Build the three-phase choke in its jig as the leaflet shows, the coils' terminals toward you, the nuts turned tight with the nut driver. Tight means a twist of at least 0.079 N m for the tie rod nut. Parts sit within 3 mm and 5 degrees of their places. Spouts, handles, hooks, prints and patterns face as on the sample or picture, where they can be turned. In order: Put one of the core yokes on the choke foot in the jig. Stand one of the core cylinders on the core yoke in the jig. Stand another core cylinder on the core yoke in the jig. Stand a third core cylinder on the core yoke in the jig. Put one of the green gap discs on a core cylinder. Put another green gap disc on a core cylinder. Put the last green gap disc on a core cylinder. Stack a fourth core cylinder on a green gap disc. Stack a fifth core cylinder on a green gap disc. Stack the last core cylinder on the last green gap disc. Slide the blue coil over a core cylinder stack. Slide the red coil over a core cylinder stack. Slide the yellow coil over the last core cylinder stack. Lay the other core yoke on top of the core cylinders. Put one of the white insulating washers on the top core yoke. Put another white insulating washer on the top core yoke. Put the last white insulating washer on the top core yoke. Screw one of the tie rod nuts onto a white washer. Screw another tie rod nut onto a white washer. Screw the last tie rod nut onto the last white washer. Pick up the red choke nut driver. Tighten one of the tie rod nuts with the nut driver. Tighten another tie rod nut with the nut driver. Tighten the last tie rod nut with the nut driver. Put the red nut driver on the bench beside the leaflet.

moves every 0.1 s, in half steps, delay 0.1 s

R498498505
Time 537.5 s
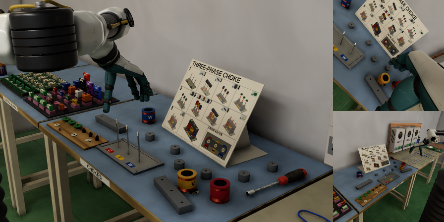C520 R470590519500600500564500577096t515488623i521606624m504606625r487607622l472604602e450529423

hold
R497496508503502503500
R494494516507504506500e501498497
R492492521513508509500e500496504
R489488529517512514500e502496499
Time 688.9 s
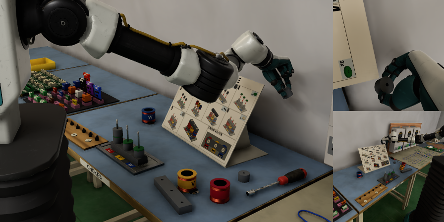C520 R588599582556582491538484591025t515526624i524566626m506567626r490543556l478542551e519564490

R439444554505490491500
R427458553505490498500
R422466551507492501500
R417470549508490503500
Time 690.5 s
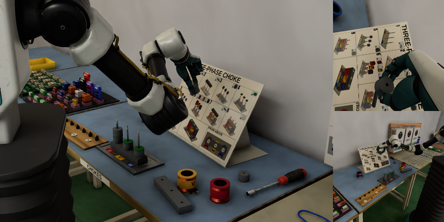C520 R515609602534594506509490599025t515526624i524566626m506567626r490543556l478542551e493590498

R395536477492486521500
R396532475492486521500
R397528472495486522500
R396526468495486522500
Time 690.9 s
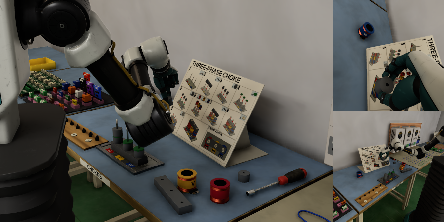C520 R493617597519598505499496600025t515526624i524566626m506567626r490543556l478542551e485596495

R400520464493488523500
R402516463493488523500
R417510467496490520500
R438506475495492513500
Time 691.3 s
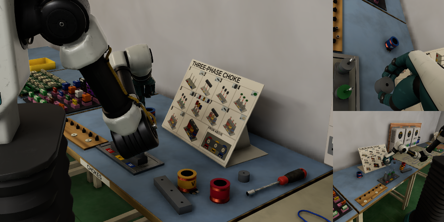C520 R472622589504600501491499600025t515526624i524566626m506567626r490543556l478542551e476602490

R464500483497496508500
R483498492
R497498497
hold
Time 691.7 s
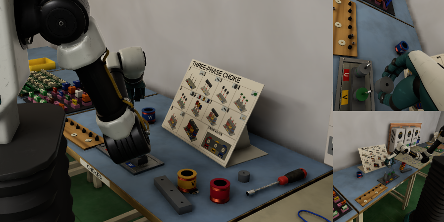C520 R468622587500600500489500599025t515526624i524566626m506567626r490543556l478542551e474603489

hold
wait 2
R500498500
hold
hold
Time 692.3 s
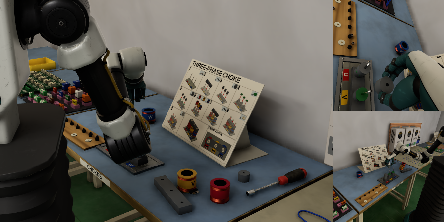C520 R468622588500600500490500599025t515526624i524566626m506567626r490543556l478542551e474603489

Rt500517495
hold
R497496497
R491504491501500502500
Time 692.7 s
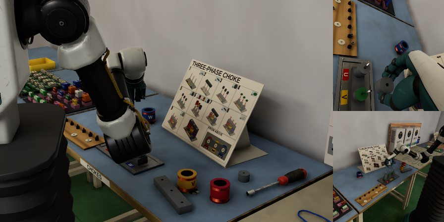C520 R468622588500600500490500599025t514526624i524566626m506567626r490543556l478542551e474603489

R487514486
R486518484502500504500
R490516487
R493512490
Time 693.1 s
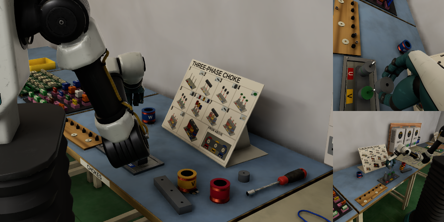C520 R466626585498600501490499599025t514526624i524566625m506567626r490543556l478542551e473604485

R497506497
R497504499
R497504499
R497502499
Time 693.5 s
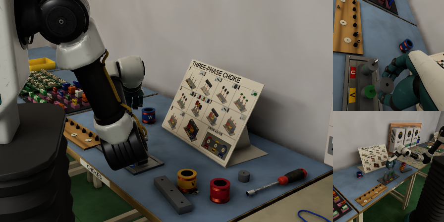C520 R466628584498600501490499599025t514526624i524566625m506567626r490543556l478542551e473604484

hold
hold
hold
R497506499
R497520499
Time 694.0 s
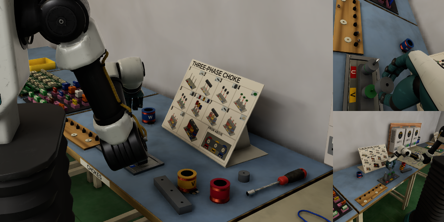C520 R466629585498600501490499599025t514526624i524566625m506567626r490543556l478542551e472605484

R499534498t502517495
R499540498
R497540499
R497536499
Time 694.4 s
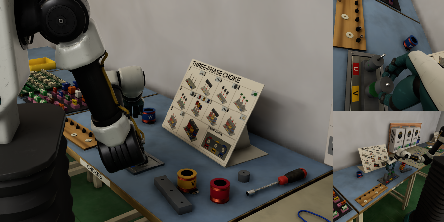C520 R466636584498600501489499599025t515526624i524566626m506567626r490543556l478542551e471605483

R497526499
R497516499
hold
hold
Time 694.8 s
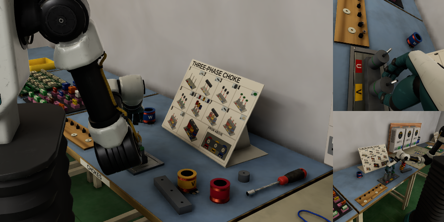C520 R466642585498600501490499599025t515526624i524566626m506567626r490543556l478542551e469606481

hold
Rt501513497i499494498m499493497
Rt500504499i500498499m500497499
Rt500499500i500501500m500501500
Rt500497500i500503500m501503500
